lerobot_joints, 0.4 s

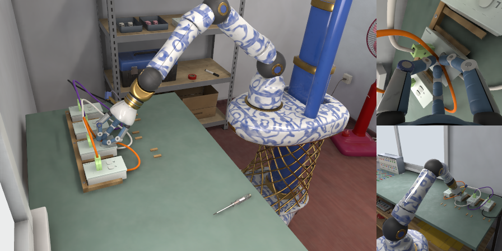R joints 8 44 21 89 -69 17 -116, 737 63 54, 65 1 -76, -76 -1 -65, 9, tips 0 -15 147, 11 1 144, -11 2 144. Torso joints 430. Base. Camera 862 966 686, -36 -76 -54, -92 40 5
{"j1.pos": 8.0, "j2.pos": 44.4, "j3.pos": 21.5, "j4.pos": 89.5, "j5.pos": -69.2, "j6.pos": 16.9, "j7.pos": -116.2, "grip.pos": 7, "thumb_x.pos": 0.0, "thumb_y.pos": -15.1, "thumb_z.pos": 146.7, "index_x.pos": 11.4, "index_y.pos": 1.3, "index_z.pos": 144.4, "middle_x.pos": -11.2, "middle_y.pos": 1.9, "middle_z.pos": 144.1, "t1.pos": 430.1, "forward.pos": 0.0, "left.pos": 0.0, "turn_left.pos": 0.0}

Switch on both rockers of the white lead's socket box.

{"j1.pos": 10.6, "j2.pos": 40.2, "j3.pos": 25.0, "j4.pos": 92.6, "j5.pos": -66.0, "j6.pos": 19.0, "j7.pos": -119.4, "grip.pos": 12, "thumb_x.pos": 0.0, "thumb_y.pos": -14.9, "thumb_z.pos": 146.7, "index_x.pos": 14.5, "index_y.pos": 10.9, "index_z.pos": 148.1, "middle_x.pos": -14.3, "middle_y.pos": 11.6, "middle_z.pos": 148.8, "t1.pos": 429.5, "forward.pos": 0.3, "left.pos": 0.0, "turn_left.pos": 0.0}
